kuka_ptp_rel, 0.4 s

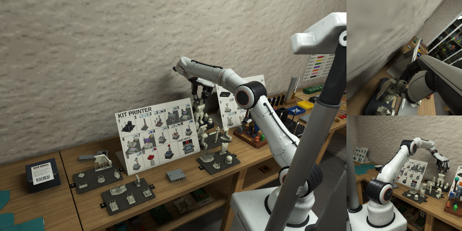R joints -24 47 50 -76 105 62, 774 147 188, 3 -10 -100, 38 -92 10, 22, tips 21 46 176, 33 89 177, 8 88 178, -14 61 80, -31 59 72. Torso joints 441. Base. Camera -479 646 853, 83 -22 -51, -22 -97 6

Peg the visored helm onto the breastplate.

PTP_REL {A1 0.00, A2 -0.07, A3 0.04, A4 -0.01, A5 0.03, A6 -0.03}
GRIP(27.9)
SET_thumb({thumb_x -1.6, thumb_y -14.0, thumb_z 3.2})
SET_index({index_x 0.9, index_y 9.7, index_z 2.1})
SET_middle({middle_x 0.0, middle_y 7.6, middle_z 2.1})
